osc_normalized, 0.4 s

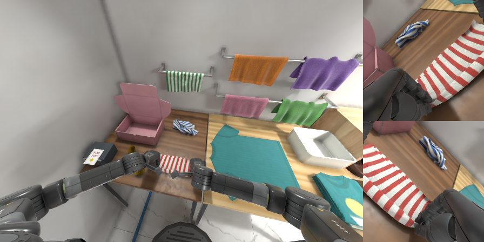R 384 -6 787, 0 0 -100, 99 11 0, 0, tips 16 37 126, 23 51 126, 4 51 127, -12 47 122, -28 49 109. L 397 198 786, 0 0 -100, -97 24 0, 0, tips 14 -39 125, 22 -51 126, 4 -50 125, -13 -47 121, -28 -48 110. Base. Head 8 42. Camera 80 13 1436, 72 10 -68, 14 -99 0

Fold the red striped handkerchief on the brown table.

[-0.025, 0.002, -0.012, 0.000, 0.000, 0.000, 1.00, 0.000, 0.000, 0.000, 0.000, 0.000, 0.000, 0.000, 0.000, 0.000, 0.000, 0.000, 0.000, 0.000, 0.000, 0.000, -0.025, 0.005, -0.012, 0.000, 0.000, 0.000, 1.00, 0.000, 0.000, 0.000, 0.000, 0.000, 0.000, 0.000, 0.000, 0.000, 0.000, 0.000, 0.000, 0.000, 0.000, 0.000, 0.000, 0.000, 0.000, 0.000, 0.000]
